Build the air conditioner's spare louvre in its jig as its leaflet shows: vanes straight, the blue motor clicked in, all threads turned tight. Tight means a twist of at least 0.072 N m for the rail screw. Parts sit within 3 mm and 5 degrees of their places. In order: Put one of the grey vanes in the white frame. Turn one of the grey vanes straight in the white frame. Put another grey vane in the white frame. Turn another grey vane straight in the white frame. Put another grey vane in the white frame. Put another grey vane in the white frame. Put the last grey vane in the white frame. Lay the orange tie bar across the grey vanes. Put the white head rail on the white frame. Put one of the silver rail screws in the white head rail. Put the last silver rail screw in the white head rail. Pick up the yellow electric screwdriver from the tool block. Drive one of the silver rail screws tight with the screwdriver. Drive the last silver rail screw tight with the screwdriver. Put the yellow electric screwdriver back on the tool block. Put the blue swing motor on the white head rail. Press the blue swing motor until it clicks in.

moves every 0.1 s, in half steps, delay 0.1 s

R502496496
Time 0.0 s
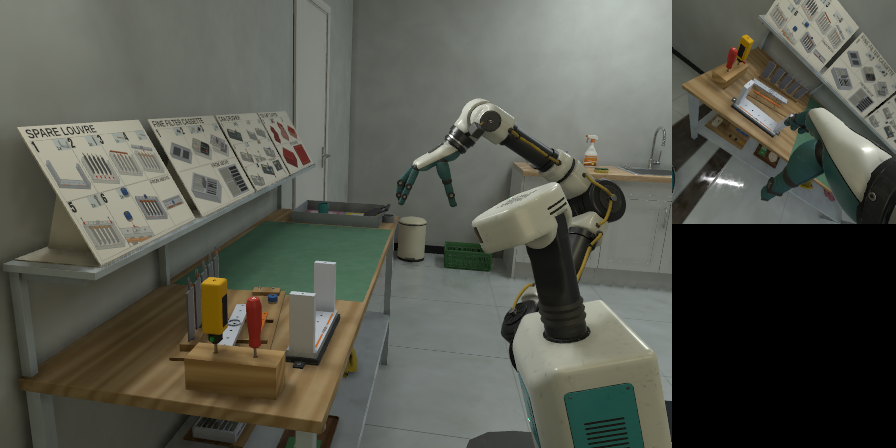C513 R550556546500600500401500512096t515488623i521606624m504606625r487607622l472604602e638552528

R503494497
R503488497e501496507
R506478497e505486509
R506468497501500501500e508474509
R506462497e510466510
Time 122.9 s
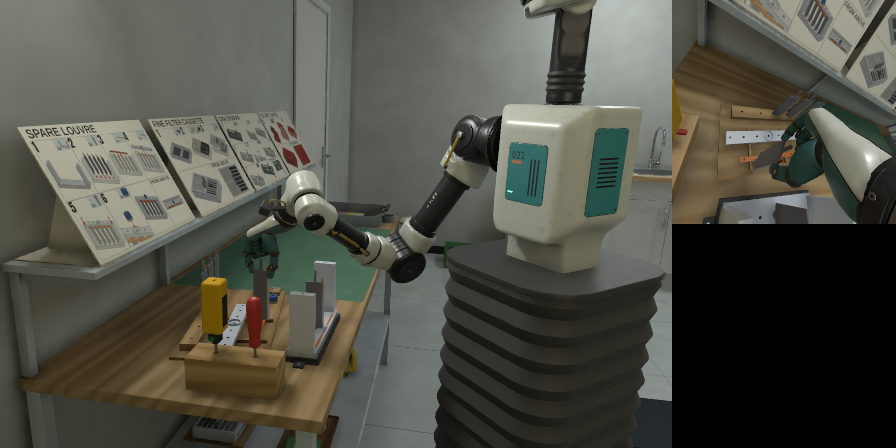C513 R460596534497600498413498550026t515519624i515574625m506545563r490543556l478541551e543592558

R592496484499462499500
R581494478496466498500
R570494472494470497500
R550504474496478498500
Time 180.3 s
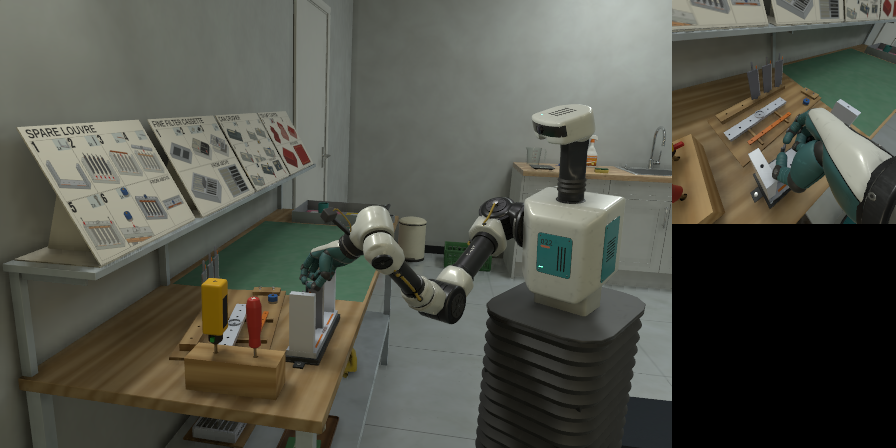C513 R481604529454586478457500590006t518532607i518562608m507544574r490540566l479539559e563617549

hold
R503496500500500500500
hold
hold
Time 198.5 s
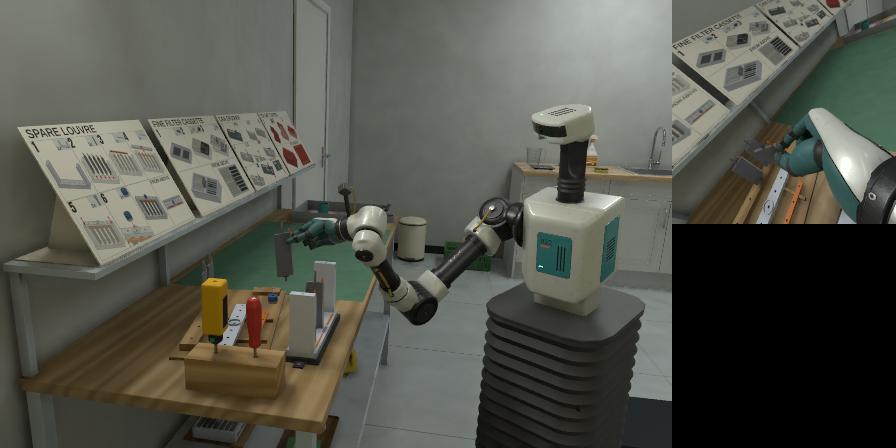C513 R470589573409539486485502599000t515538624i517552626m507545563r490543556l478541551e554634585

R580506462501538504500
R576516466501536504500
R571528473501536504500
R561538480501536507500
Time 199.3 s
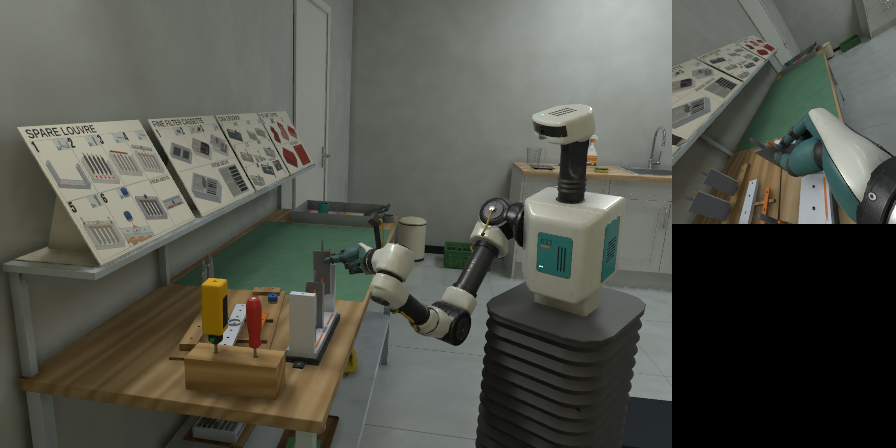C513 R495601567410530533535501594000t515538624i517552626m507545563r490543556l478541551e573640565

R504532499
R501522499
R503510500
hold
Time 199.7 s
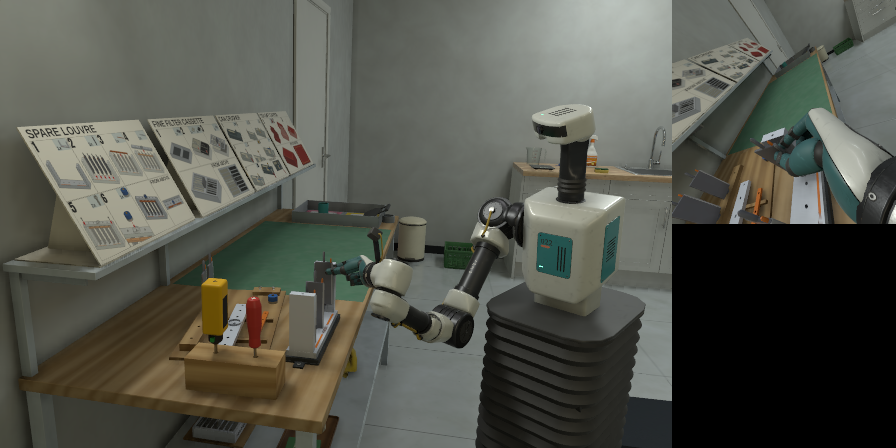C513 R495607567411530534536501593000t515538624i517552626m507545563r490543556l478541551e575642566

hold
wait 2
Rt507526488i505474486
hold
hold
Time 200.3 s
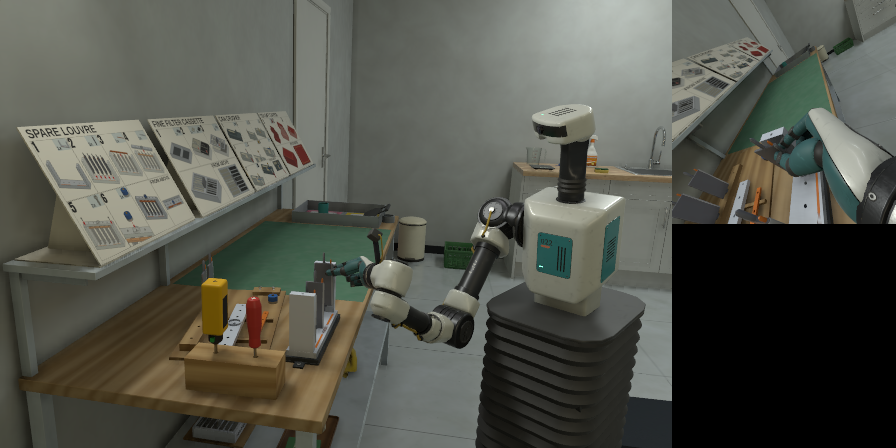C513 R495607567411530534535501594000t515538624i517552626m507545563r490543556l478541551e575642567

hold
hold
R500496500
R499498501
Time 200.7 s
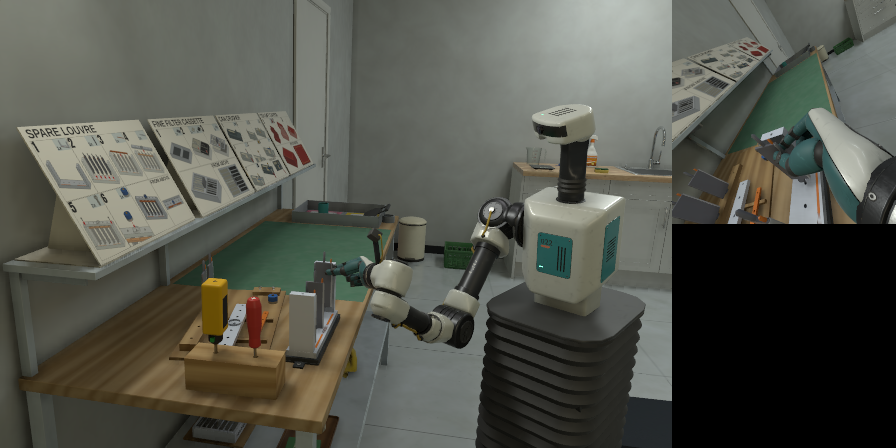C513 R495607567411530534535501594000t517538624i517551625m507545563r490543556l478541551e575642567

hold
hold
hold
R503500500
R501506501
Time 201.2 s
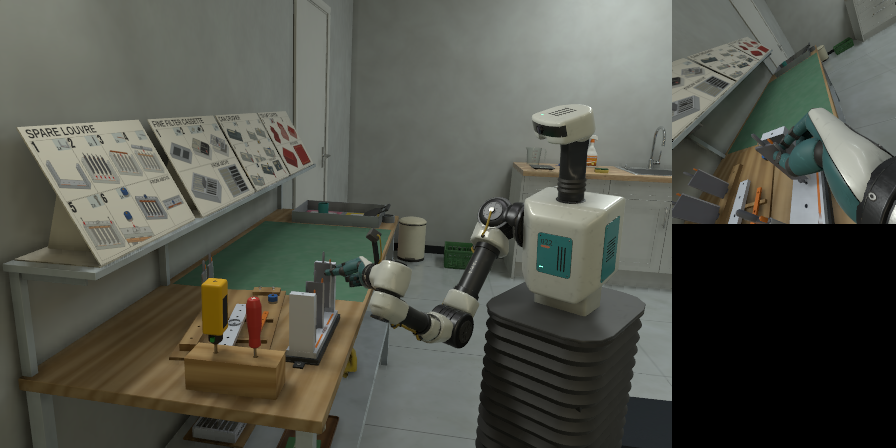C513 R495607567411530534535501594000t517538624i517551625m507545563r490543556l478541551e575642567

R500508500
R501504501
R501500501
hold
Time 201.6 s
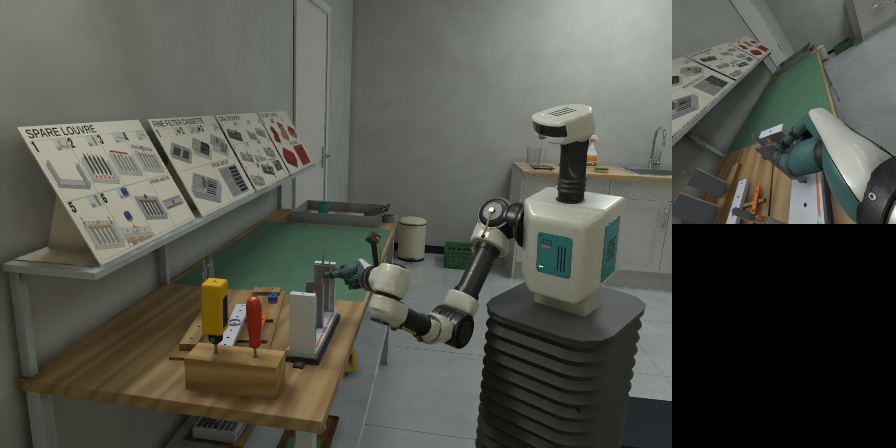C513 R495609567411530534535501594000t517538624i517551625m507545563r490543556l478541551e575643568

R503498500
R503500500
R504502499
R503504500
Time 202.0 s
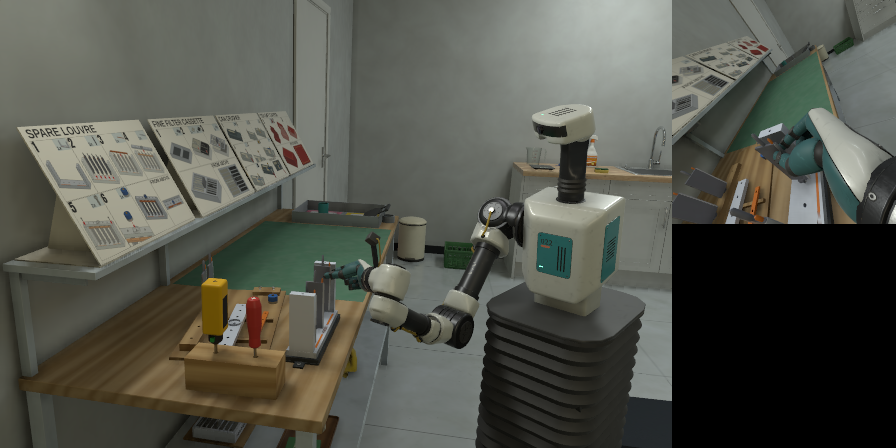C513 R494610567411530534535501594000t517538624i517551625m507545563r490543556l478541551e575643568

Rt504526488
R503498500
hold
hold
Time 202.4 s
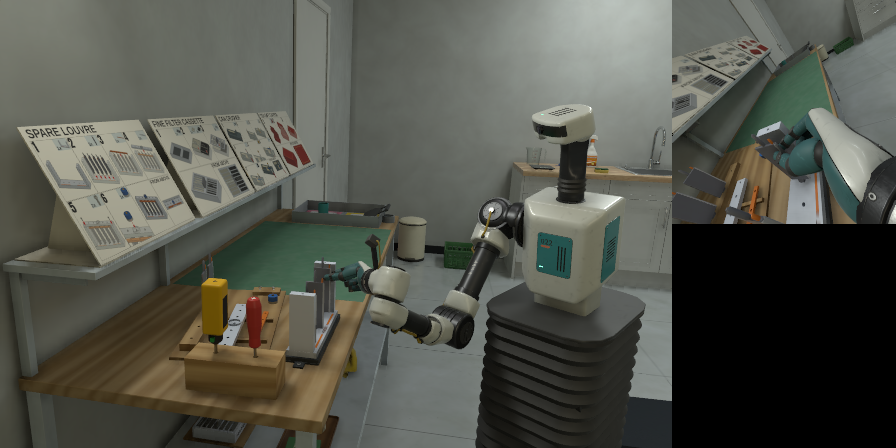C513 R494611567411530534535501594000t516538624i517551625m507545563r490543556l478541551e576644568

R501504499503494500500
R500512497506488497500
R501512499506488497500
hold
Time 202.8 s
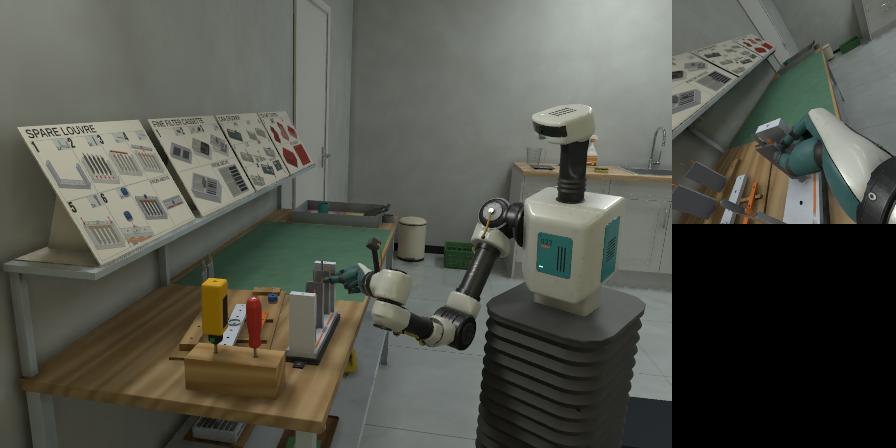C513 R494613567409530529530498595000t516538624i517551625m507545563r490543556l478541551e578646570

hold
hold
Rt499494500i499505501
Rt498490500
Rt499490499i499505501
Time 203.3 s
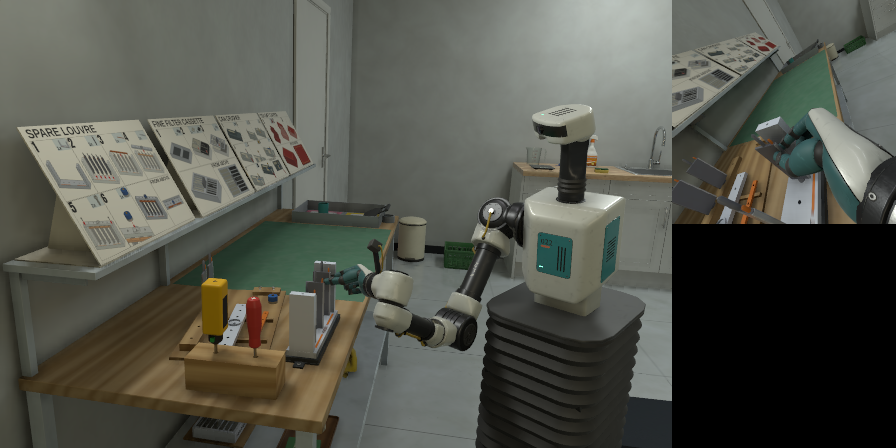C513 R494613567409530529529498596000t516536624i516553626m507545563r490543556l478541551e578646570

Rt499492499i499505500
Rt500501500i502505501
Rt500504501
Rt500505501i502501500
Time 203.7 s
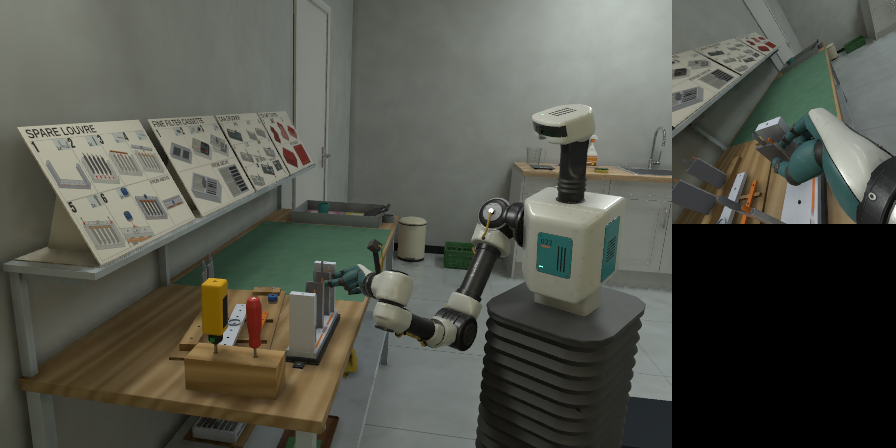C513 R494613567409530529529498596007t515530624i517559627m507545563r490543556l478541551e578646570

R503496500i503504501
Ri503505500
hold
Ri503505500
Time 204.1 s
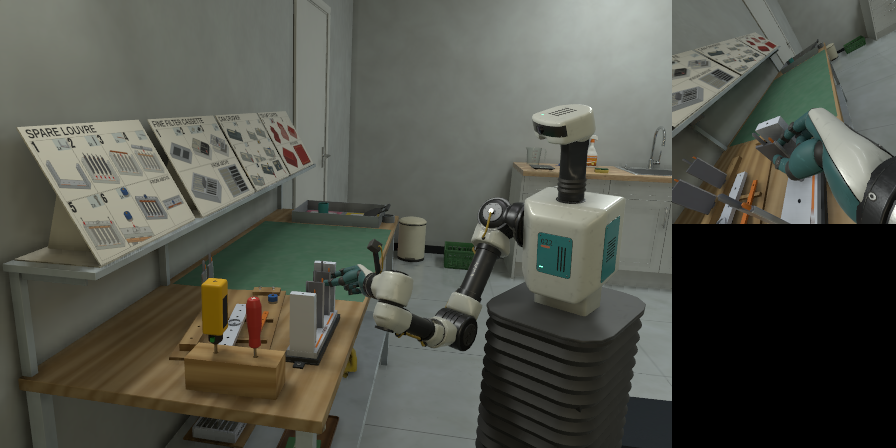C513 R494613567409530529529498596004t515533624i520559626m507545563r490543556l478541551e578646570

Ri502502500
Ri502501500
R514486500i500499500
R537470498i498499500
R541446494500492500500i498498500
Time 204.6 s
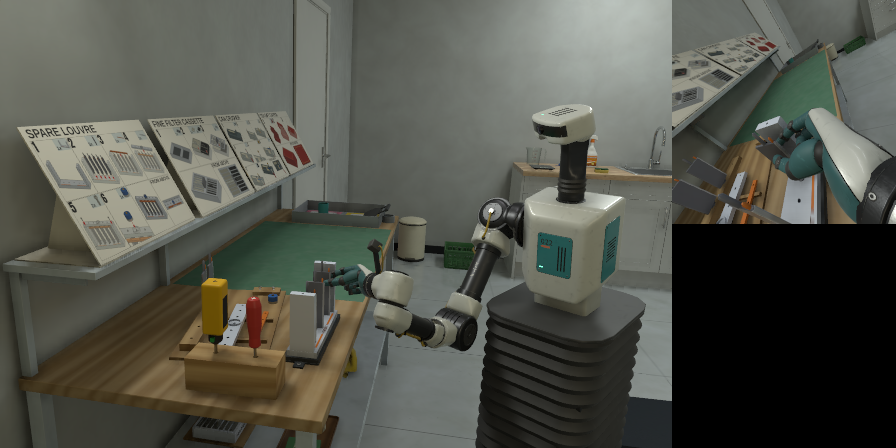C513 R495612566409531529529497596004t515533624i522559626m507545563r490543556l478541551e580646569

R523422495503480500500i498499500
R491414503504468499500i500499500
R467420518507462499500i501501500
R453436531506462500500
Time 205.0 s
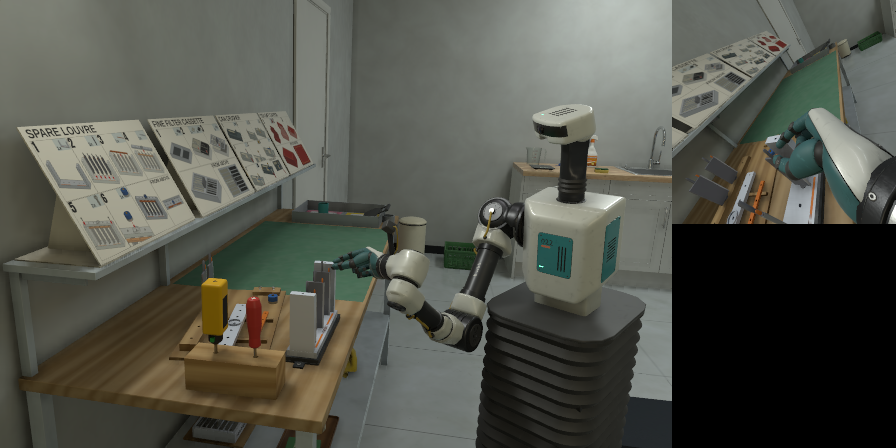C513 R498598566406531515514496599003t515533624i520557626m507545563r490543556l478541551e578644567

R444452542506462500500
R438468548506460500500
R434486546507460502500
R432498545506462500500
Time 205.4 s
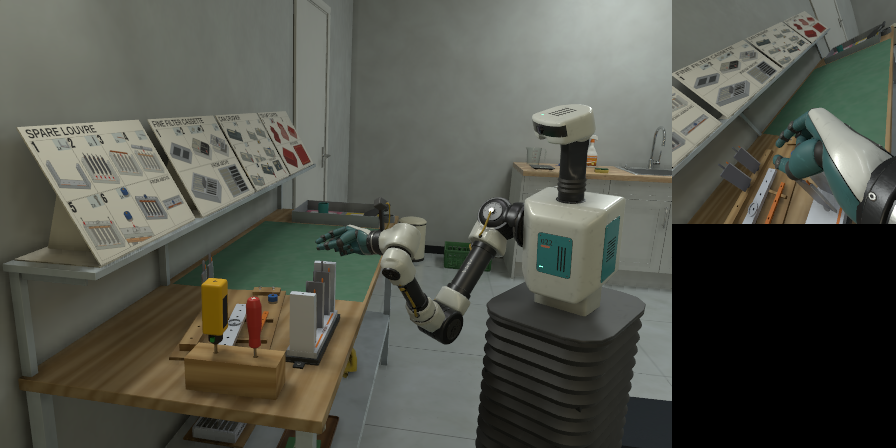C513 R487590572405531493490492599004t515533624i521558625m507545563r490543556l478541551e568644579

R430506542506462500500
R428514538504462499500
R427522531504462496500
R426526524503462494500
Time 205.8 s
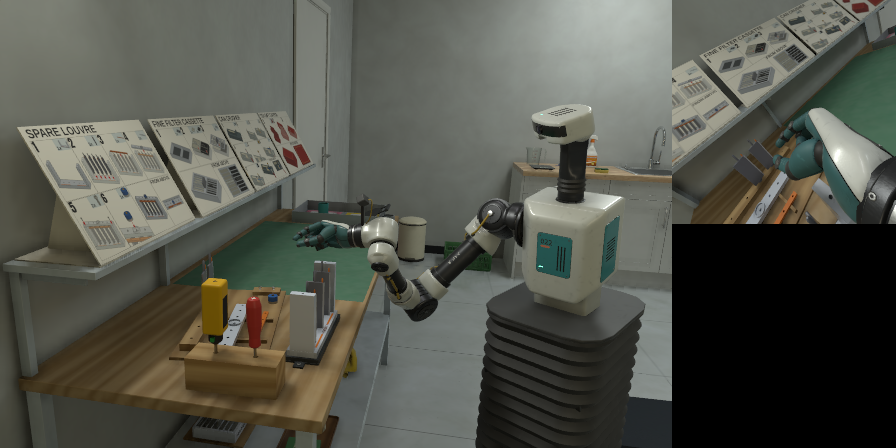C513 R472592580410532469463488592004t515533624i521558625m507545563r490543556l478541551e558640612

R422530519500462492500
R413532516500462489500
R405530516500462489500
R396528519497462489500
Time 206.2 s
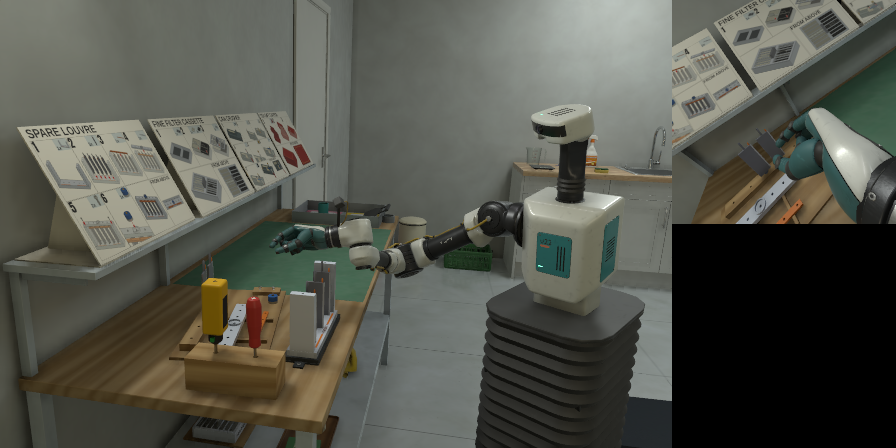C513 R456598583423537447440489579004t515533624i521558625m507545563r490543556l478541551e553619645

R395524526496462490500
R403518529495464491500
R420514532492468494500
R433514531492472497500
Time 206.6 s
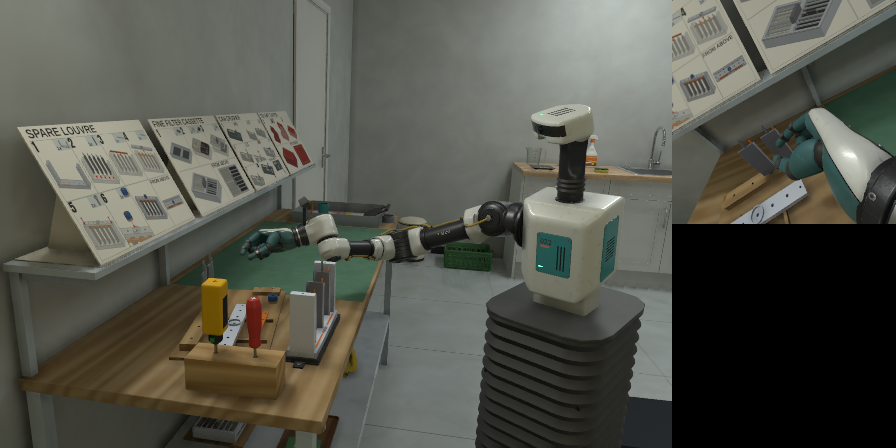C513 R434604587446540426419496558004t515533624i521558625m507545563r490543556l478541551e548612644

R443514533492476500500
R448516533492478500500
R460514530490480501500
R471512525491482503500
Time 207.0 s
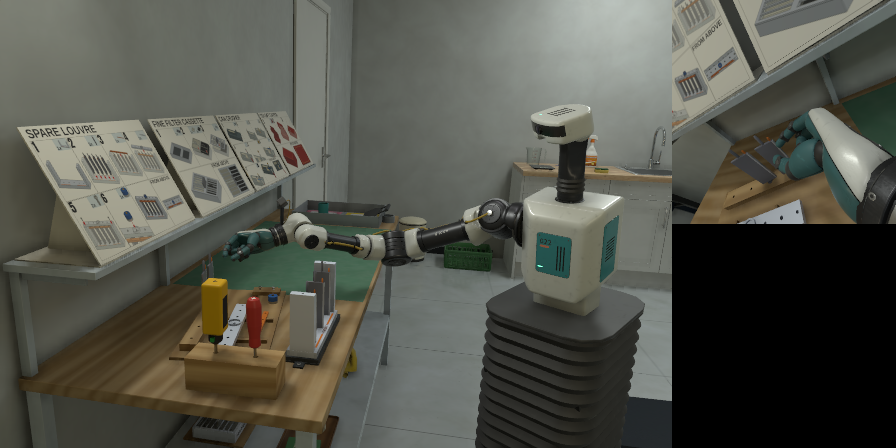C513 R423607593460536416410499543004t515533624i521558625m507545563r490543556l478541551e543609636

R483508519493488501500
R493504513496494501500
R500502506499496501500
R503498503
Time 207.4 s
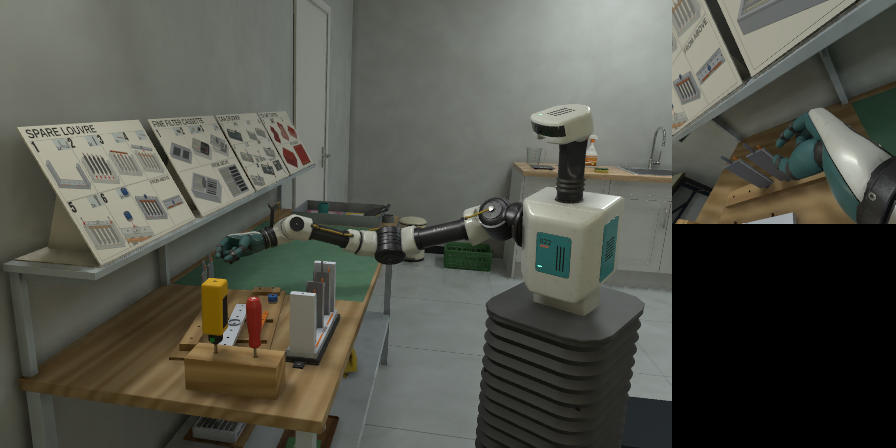C513 R419609596466531411406500535004t515533624i521558625m507545563r490543556l478541551e540606632

hold
hold
hold
hold
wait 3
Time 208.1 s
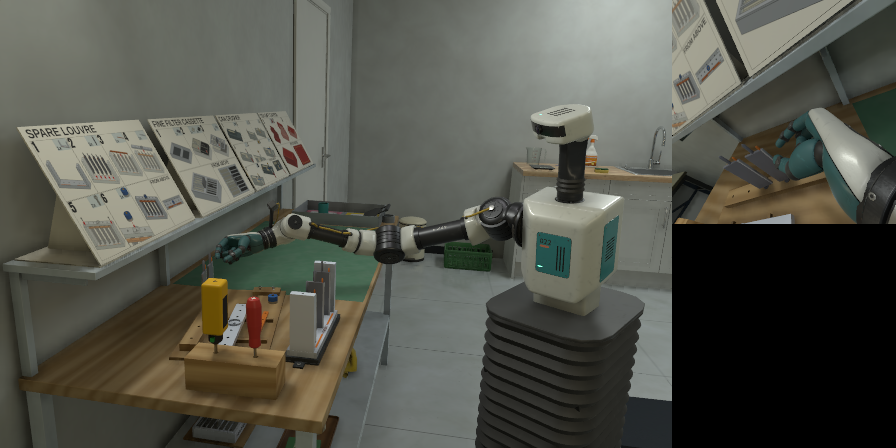C513 R419609596467531411406500535004t515533624i521558625m507545563r490543556l478541551e540606631

R507494499
R508494500
R508494500
hold
hold
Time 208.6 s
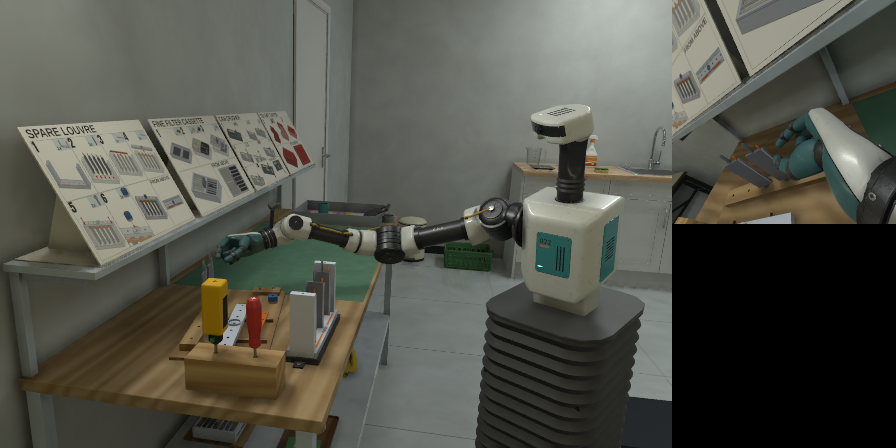C513 R419609596467531411406500535004t515533624i521558625m507545563r490543556l478541551e540606632

Rt500499500m500499502r500499502l501499502
Rt500496500i495507500m500499508r500498507l501498506
hold
Rm500500506l500499504
Ri497502500m500500505r500500502
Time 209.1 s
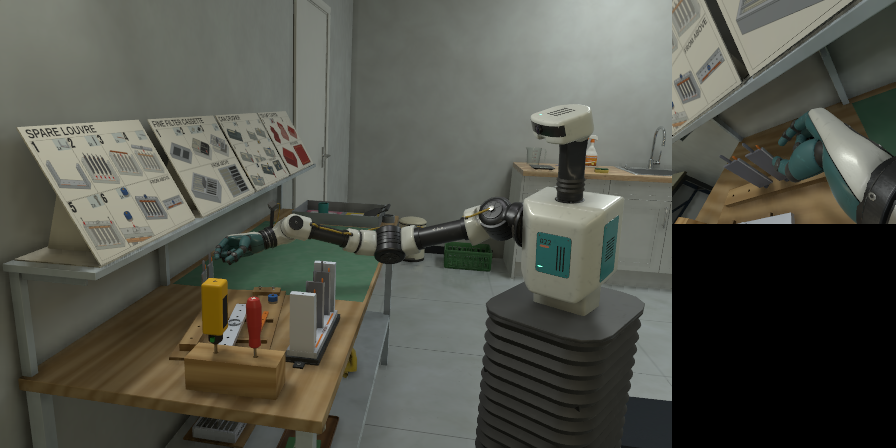C513 R419609596467531411406500535010t515529624i516565625m507544571r490541563l479539557e540606632

R500498489r500500502l500500502
R492506472i499500500r500500502
R488512456
R488512453r500499501l501500501
